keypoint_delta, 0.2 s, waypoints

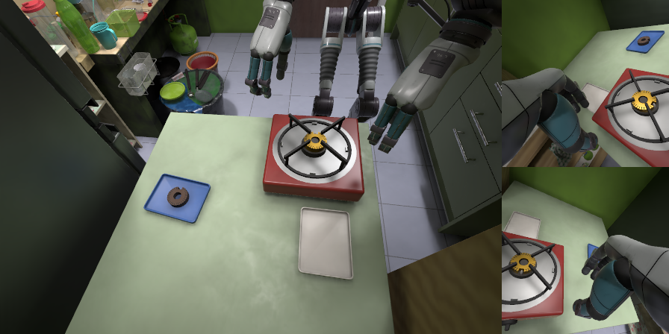R 19 396 514, 1 100 -1, -57 0 -82, 55, tips 22 21 153, 30 96 154, 6 96 154. L 248 394 336, -2 100 0, 63 1 77, 55, tips 21 -20 153, 30 -96 154, 6 -96 154. Camera 602, -8 84 54, 100 9 0

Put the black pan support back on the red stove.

R496503500502499508499501499t500500500i500500500m500500500 L503504499506500504502501496t500500500i500500500m500500500
